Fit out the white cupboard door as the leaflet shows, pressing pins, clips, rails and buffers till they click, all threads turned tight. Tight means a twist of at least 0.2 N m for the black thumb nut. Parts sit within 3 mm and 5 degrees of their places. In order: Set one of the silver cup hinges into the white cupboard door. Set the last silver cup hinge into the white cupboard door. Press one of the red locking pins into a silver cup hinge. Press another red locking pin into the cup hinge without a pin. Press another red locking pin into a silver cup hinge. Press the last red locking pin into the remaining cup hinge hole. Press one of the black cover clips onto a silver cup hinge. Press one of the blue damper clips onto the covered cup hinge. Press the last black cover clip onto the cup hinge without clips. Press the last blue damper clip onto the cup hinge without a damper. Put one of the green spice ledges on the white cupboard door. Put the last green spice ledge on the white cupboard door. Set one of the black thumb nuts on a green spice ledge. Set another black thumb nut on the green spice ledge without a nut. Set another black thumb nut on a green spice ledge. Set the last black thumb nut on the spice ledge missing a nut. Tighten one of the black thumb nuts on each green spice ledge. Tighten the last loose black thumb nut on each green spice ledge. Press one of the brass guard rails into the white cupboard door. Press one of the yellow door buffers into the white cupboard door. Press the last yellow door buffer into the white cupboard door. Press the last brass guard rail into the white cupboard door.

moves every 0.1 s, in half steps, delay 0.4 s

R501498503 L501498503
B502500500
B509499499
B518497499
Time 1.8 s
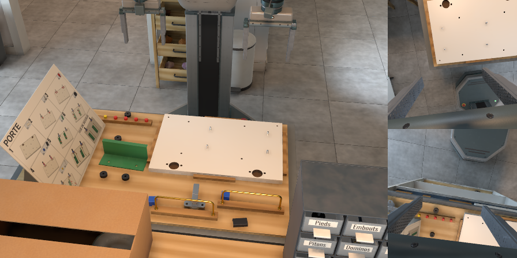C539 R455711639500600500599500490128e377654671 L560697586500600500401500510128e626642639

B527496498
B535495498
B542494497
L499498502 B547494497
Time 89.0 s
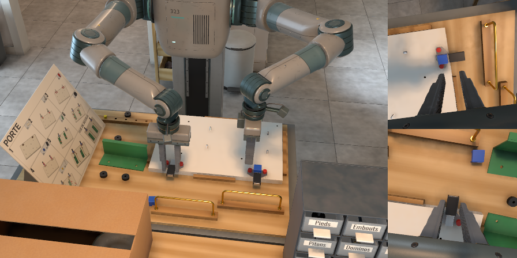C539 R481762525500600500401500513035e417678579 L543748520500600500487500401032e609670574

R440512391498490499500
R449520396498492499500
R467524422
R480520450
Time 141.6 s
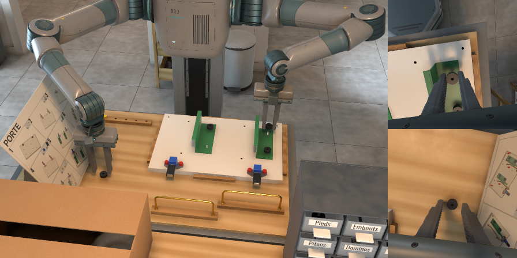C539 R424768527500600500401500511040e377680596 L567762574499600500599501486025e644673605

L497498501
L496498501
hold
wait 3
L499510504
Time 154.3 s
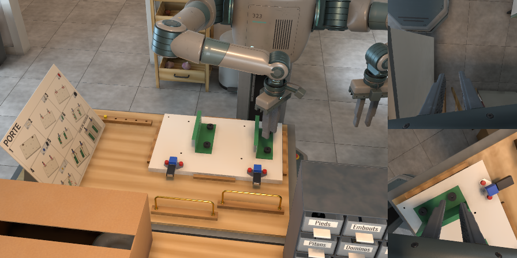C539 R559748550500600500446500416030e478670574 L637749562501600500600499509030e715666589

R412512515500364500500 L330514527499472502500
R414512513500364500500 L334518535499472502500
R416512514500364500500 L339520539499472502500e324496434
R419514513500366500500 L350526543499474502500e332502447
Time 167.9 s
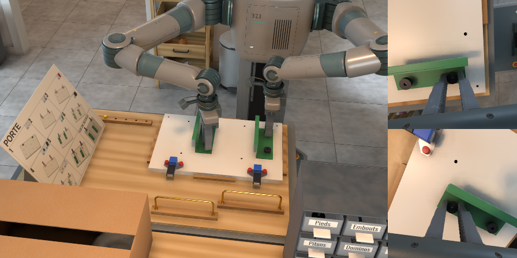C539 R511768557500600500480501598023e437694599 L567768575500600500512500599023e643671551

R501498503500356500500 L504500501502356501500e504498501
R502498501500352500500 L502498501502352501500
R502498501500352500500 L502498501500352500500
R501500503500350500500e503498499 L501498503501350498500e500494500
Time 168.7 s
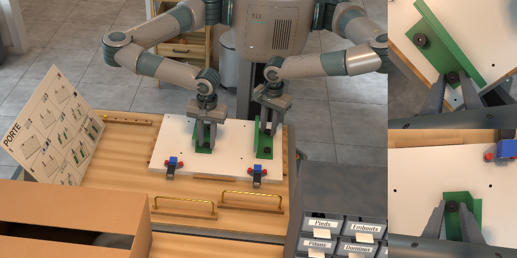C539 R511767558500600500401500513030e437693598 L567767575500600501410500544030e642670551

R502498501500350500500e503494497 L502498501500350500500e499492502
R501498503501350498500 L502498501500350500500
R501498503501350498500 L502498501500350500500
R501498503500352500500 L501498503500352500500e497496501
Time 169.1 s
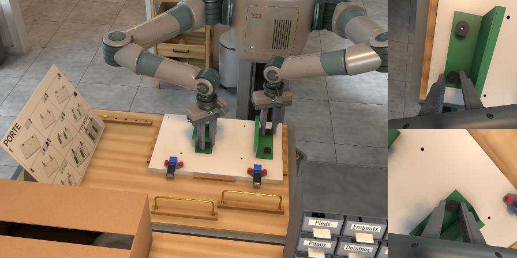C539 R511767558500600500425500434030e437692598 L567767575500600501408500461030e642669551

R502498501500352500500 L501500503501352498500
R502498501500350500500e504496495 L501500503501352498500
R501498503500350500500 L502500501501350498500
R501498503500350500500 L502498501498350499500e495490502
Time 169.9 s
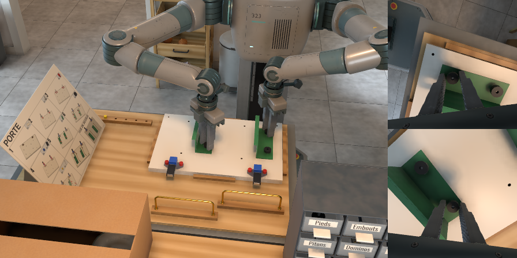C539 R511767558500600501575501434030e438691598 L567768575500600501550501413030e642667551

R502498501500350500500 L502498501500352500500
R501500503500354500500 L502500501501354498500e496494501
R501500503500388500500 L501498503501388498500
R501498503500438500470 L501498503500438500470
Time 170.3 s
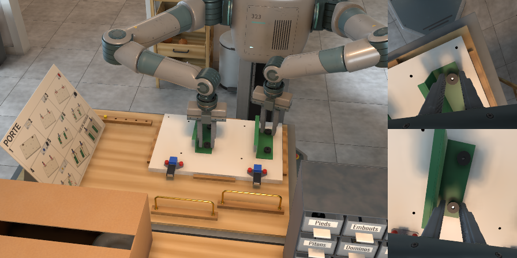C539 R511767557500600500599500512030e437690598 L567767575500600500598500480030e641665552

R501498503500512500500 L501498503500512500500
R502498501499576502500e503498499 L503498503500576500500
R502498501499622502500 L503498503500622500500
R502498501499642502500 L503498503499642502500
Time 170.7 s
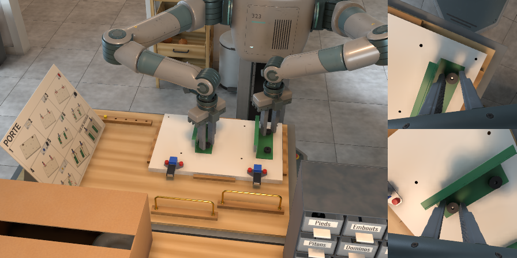C539 R511767558500600500570500571026e437690598 L567767575500600500589500545025e640664552

R500498500499650502500 L503498503499648502500e509508499
R500498500499650502500e503502497 L503498503499650502500e506506500
R500498500499650502500 L503498503499650502500
R498498499499650502500 L503498503502652501500
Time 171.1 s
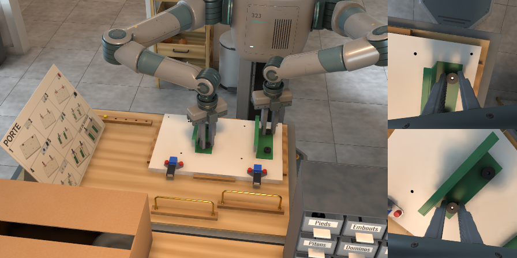C539 R511767558500600500596500527024e437690598 L567768575500600500600500495024e640665552

R498498499501652503500e503502499 L503498503502652501500e507512498
R497496501502652501500 L503498503502652501500
R497496501502652501500 L503498503502650501500
R497496501501652503500 L503498503502650501500e507510498
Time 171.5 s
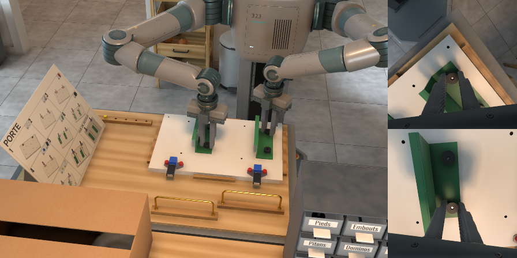C539 R512767558500600500584500446024e437691598 L567768575500600500562500422024e641666552

R497496501501652503500 L503498503502650501500
R497496503501652503500e501500496 L503498503500650500500
R497496503501652503500 L503498503500650500500
R497496503501652503500 L503498503500650500500e505508498
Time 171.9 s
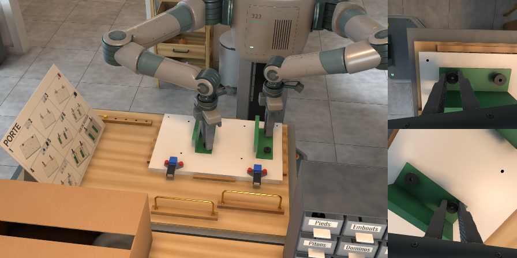C539 R512767557501600500515500401024e437692598 L567768575499600500482500402024e642668551

R499496504502650501500 L503498503500650500500
R499496504502650501500e501500498 L503498503500650500500
R499496504502650501500 L503498503500650500500e501510498
R499496504502652501500 L503496503500650500500
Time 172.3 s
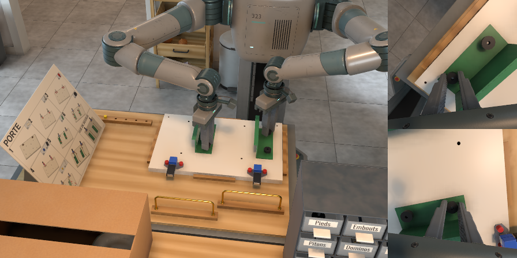C539 R512768557501600500436501423024e437692598 L567768575500600501414500448024e642669551

R499496504502652501500 L503496503500650500500e505506498
R501496504501652503500 L503496503501650503500
R501496504501652503500 L503496503501650503500e506502500
R501496504501652503500 L503496503502650501500
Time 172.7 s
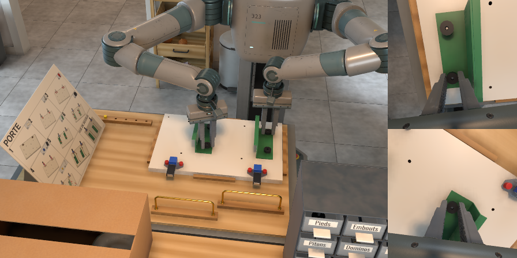C539 R511768557501600500400501497024e437692599 L567768575500600501405500530024e642670551

R501496504502650501500e503502497 L503496503500648500500
R501496504502622501500 L503496503500620500500
R501496504502574501500 L503496503500574500500
hold
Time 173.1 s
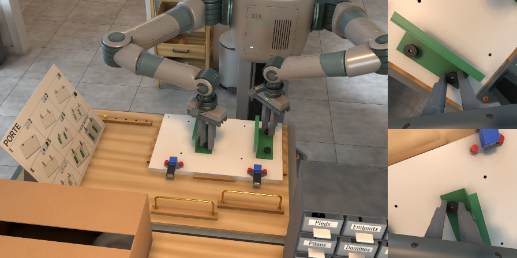C539 R511768557501600499432501573024e437693599 L567768575500600500460500592024e642670551

R501496503500510500500
hold
L503496503500500500500
hold
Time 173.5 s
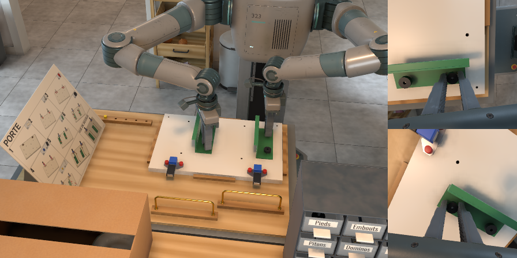C539 R511768557501600500479500598024e437693599 L567768575500600500511500599024e642671551

R503496503500488500510 L503496503500490500510
R501496503500448500506 L503496503500448500506
R501496503500404500500 L503496503500402500500e499496502
R501498503499370502500 L502498501500368500500
R502500501500356500500e501494498 L500500500500356500500
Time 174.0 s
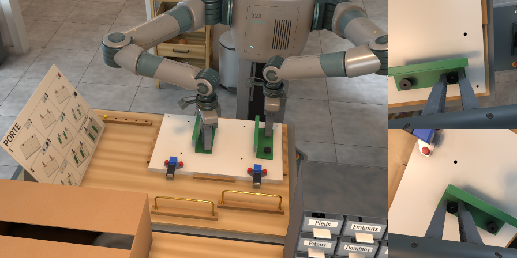C539 R511768557501600500480500598024e437693599 L567768575500600500512500599024e642671551

R502498501500352500500 L502500501500352500500
R502498501500352500500 L501498503500352500500e497496501
R501496503498352499500 L501498503501350498500
R501498503498350499500 L501498503501350498500e497492501
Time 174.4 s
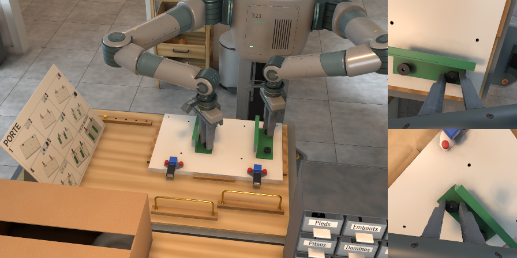C539 R511767558501600500434500575030e437693599 L567767575500600500461500592030e643670551

R501498503498350499500 L501498503500350500500
R502498501500350500500e501496496 L501498503500352500500
R502498501500352500500 L502498501500352500500
R502498501500352500500 L502498501500352500500e499494502
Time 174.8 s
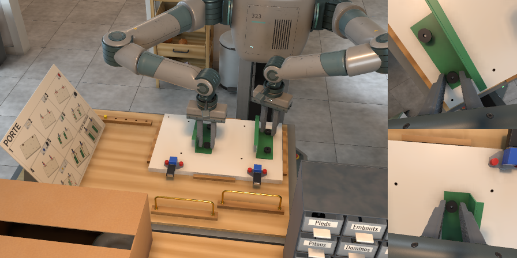C539 R511767558500600500400500500030e437692599 L567767575500600501405500532030e642670551

R501498503500350500500 L502498501500350500500
R501498503500350500500 L501498503498350499500
R501498503500350500500e503496497 L501498503500350500500e497494501
R502498501500352500500 L501500503500352500500
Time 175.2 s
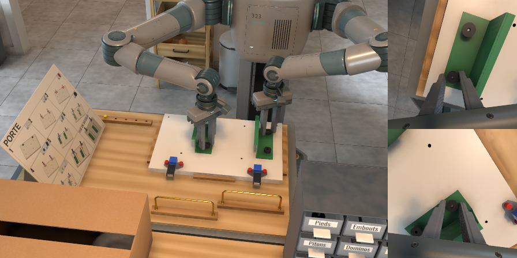C539 R511767557500600500434501425030e437692598 L567767575500600501413500450030e642669551

R502498501500352500500 L502498501500352500500
R502498501500352500500 L502500501501350498500e493494502
R501498503500350500500e503494497 L502498501501350498500
R501498503500350500500 L502498501500350500500
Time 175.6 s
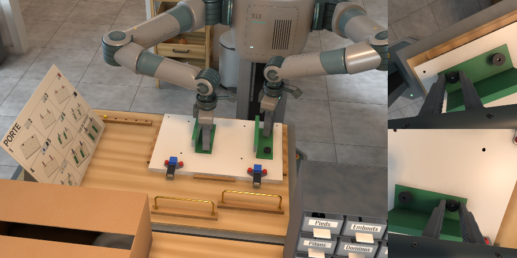C539 R511767558500600501513501401030e437691598 L567767575500600500480500402030e642667551

R501496503500350500500 L501498503498352499500
R502496501500350500500 L501498503498352499500e496494501
R502498501500350500500 L501498503500350500500
R501498503500352500500 L502498501500350500500
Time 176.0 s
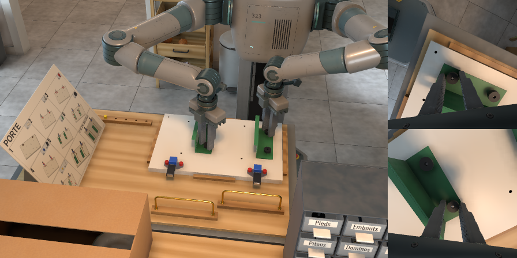C539 R511768557500600500583500444030e437691598 L567768575500600501560501420030e641666552

R501498503500356500500e501496498 L502500501500356500500e497494501
R501498503500394500500 L502500501501394498500
R502498501500444500470 L501498503501444498470
R501498503500518500500 L501498503500518500500
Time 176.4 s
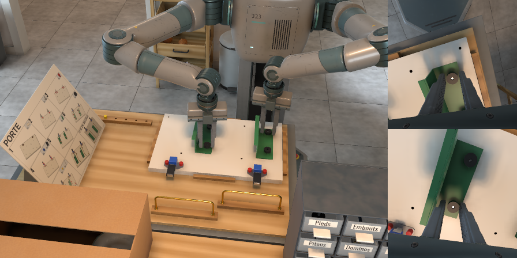C539 R511767557500600500597500525030e437691598 L567767575500600500600500492030e641665552

R500498500499582502500 L503498503500582500500
R500498500499626502500e503502499 L503498503500624500500e505506498
R500498500499644502500 L503498503499644502500
R500498500499650502500 L503498503499648502500
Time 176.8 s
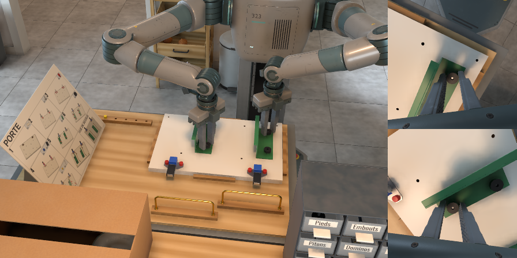C539 R511767558500600501570499572025e437690598 L567768575500600500589500546025e640664552

R498498499499652502500 L503498503499650502500e507510498
R498498499499652502500 L503498503501650503500
R498498499499652502500e501502496 L503498503502652501500
R496498499501652503500 L503498503502652501500
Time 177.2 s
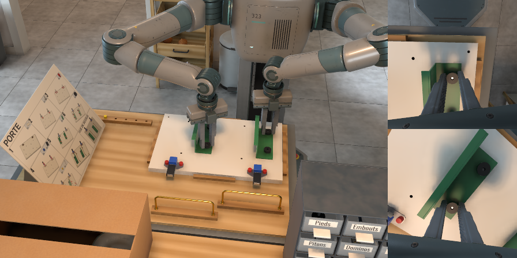C539 R511767558500600501599500515025e437690598 L567768575500600500598500482025e641665552

R496498501501652503500 L503498503502652501500e507508498
R496498501501652503500e501502496 L503498503502650501500
R496498501501654503500 L503498503502650501500
R495498502501654503500 L503496503502650501500
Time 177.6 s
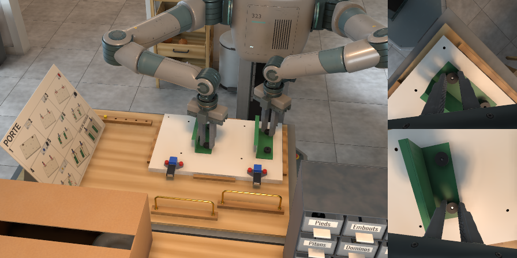C539 R512767558501600500577499436025e437691598 L567768575500600500551500414025e641667551

R495498502503652503500e503500497 L503496503502650501500e504512499
R495498502504652501500 L503496503502650501500
R496498505504652501500 L503496503502650501500
R496498505504652501500 L503496503500650500500e503508499
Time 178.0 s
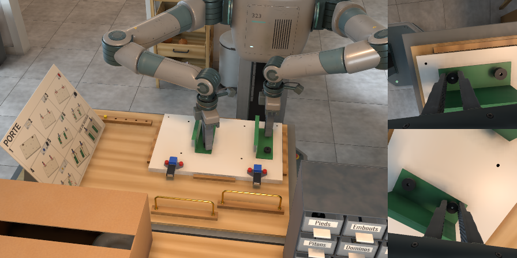C539 R512767557501600500503500400025e437692598 L567768575500600500470500405025e642668551

R496498505504652501500 L503496503500652500500
R496498505502652501500e501500498 L503496503500652500500
R498496506502652501500 L503496503500650500500e503506499
R498496506502652501500 L503496503500650500500
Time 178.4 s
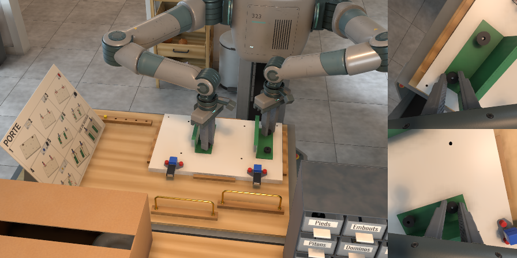C539 R512767557501600500427500432025e437692598 L567768575499600501409500459025e643669551

R498496506502652501500 L503496503500650500500e498504499
R500496506503652499500 L503496503500650500500
R500496506503652499500 L503496503499650502500e504506499
R501496504500650500500 L503496503499648502500
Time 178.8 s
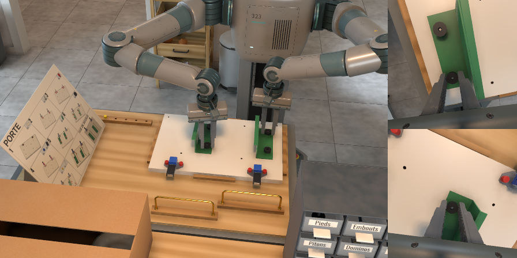C539 R511767557501600499400501510025e437692598 L567768575500600501409500542025e642670551

R501496504500618500500 L503496503499616502500
R501496504500572500500 L503496503500570500500
R501496503500532500500
hold
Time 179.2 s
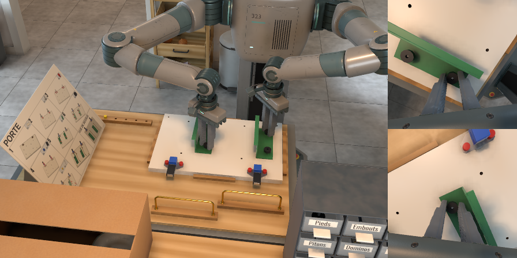C539 R511768557501600500441501581025e437693599 L567768575501600500472500596025e642671551

hold
hold
R501496503500454500510e503494497 L503496503500454500510e502494501
R501496503500408500505 L503496503500408500505
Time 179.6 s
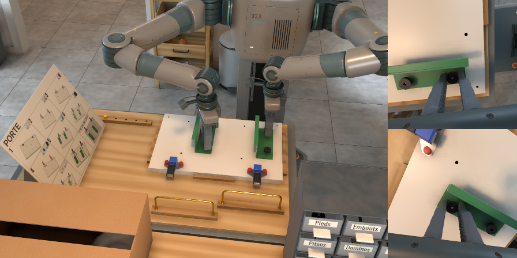C539 R511768557501600500479501598025e437694599 L567768575500600500512500599025e643672551

R501496503500372500500 L501496503500370500500
R501498503500360500500 L501498503500358500500e497496501
R502500501500356500500 L500500500501354498500
R502498501500354500500e503496497 L502498501501354498500
